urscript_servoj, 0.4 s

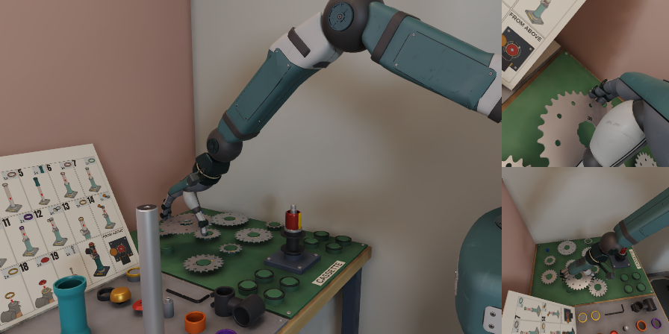R joints 2 53 82 7 0, 752 -14 73, 3 0 -100, 100 -4 3, 96, tips 15 -19 118, 21 113 120, 4 113 121. Torso joints 646. Base. Camera 83 632 405, 58 -79 -20, -81 -59 -1
servoj([0.0429, 0.9182, 1.4289, 0.1169, 0.0025])
rq_move(0)
set_thumb([0.015, -0.019, 0.118])
set_index([0.021, 0.113, 0.120])
set_middle([0.004, 0.113, 0.121])
set_torso([0.646])
set_base([0.000, 0.000, 0.0000])

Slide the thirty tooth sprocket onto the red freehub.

servoj([0.0961, 0.6850, 1.7356, 0.0408, -0.0034])
set_thumb([0.014, -0.015, 0.119])
set_index([0.021, 0.105, 0.123])
set_middle([0.004, 0.109, 0.122])
